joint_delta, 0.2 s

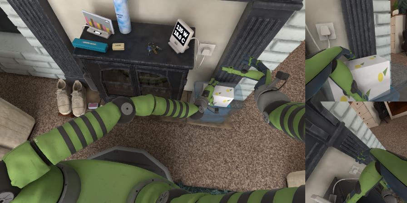R joints 30 1 -7 136 -59 -36 111, 563 -402 756, 69 67 -29, 60 -75 -29, 118, tips 15 -28 141, 23 110 144, 6 110 144. L joints -30 113 39 42 15 -47 -40, 661 -446 365, 41 -48 -77, -88 3 -48, 104, tips 15 18 143, 23 -100 144, 6 -100 144. Torso joints 135. Camera 122 -171 1260, 44 8 -89, 14 -99 -1

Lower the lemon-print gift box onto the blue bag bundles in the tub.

L511460503557518476484501t500500500i500500500m500500500
